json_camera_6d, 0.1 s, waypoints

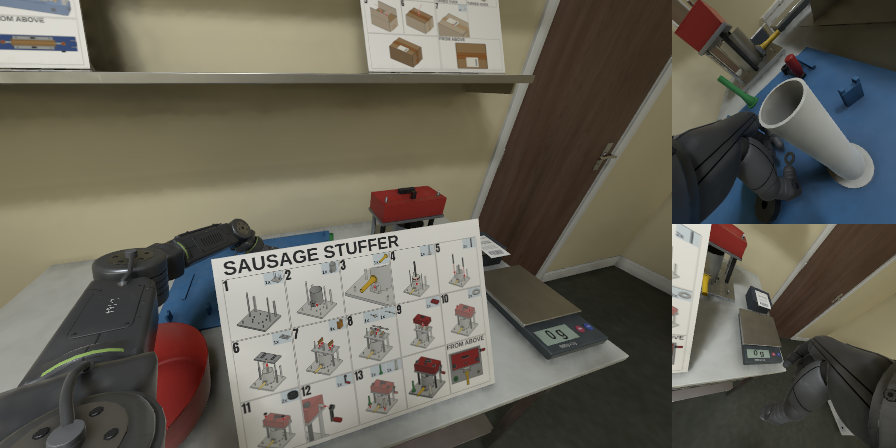R 454 154 277, 0 85 53, 50 -46 74, 38, tips 13 5 105, 13 74 105, 6 36 62, -9 34 55, -18 33 50. L -199 167 779, 0 85 52, -95 16 -26, 15, tips 14 -20 91, 14 -59 92, 5 -37 62, -8 -34 55, -18 -33 50. Base. Head 30 31. Camera 562, 0 -85 -52
{"right": {"position": [0.454, 0.154, 0.277], "rotation": [-0.867, -0.266, 0.422, 0.498, -0.455, 0.738], "gripper": 0.038, "thumb": [0.013, 0.005, 0.105], "index": [0.013, 0.074, 0.105], "middle": [0.006, 0.036, 0.062], "ring": [-0.009, 0.034, 0.055], "little": [-0.018, 0.033, 0.050]}, "left": {"position": [-0.199, 0.167, 0.779], "rotation": [0.311, 0.496, -0.811, -0.950, 0.163, -0.265], "gripper": 0.015, "thumb": [0.014, -0.020, 0.091], "index": [0.014, -0.059, 0.092], "middle": [0.005, -0.037, 0.062], "ring": [-0.008, -0.034, 0.055], "little": [-0.018, -0.033, 0.050]}, "base": [0.000, 0.000, 0.000], "head": [0.522, 0.548]}

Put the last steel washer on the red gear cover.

{"right": {"position": [0.454, 0.154, 0.277], "rotation": [-0.867, -0.266, 0.422, 0.498, -0.455, 0.738], "gripper": 0.038, "thumb": [0.013, 0.005, 0.105], "index": [0.013, 0.074, 0.105], "middle": [0.005, 0.037, 0.062], "ring": [-0.009, 0.033, 0.055], "little": [-0.018, 0.033, 0.049]}, "left": {"position": [-0.199, 0.174, 0.783], "rotation": [0.323, 0.494, -0.807, -0.946, 0.167, -0.276], "gripper": 0.015, "thumb": [0.014, -0.020, 0.091], "index": [0.014, -0.059, 0.092], "middle": [0.005, -0.037, 0.062], "ring": [-0.008, -0.034, 0.055], "little": [-0.018, -0.033, 0.050]}, "base": [0.000, 0.000, -0.001], "head": [0.520, 0.549]}
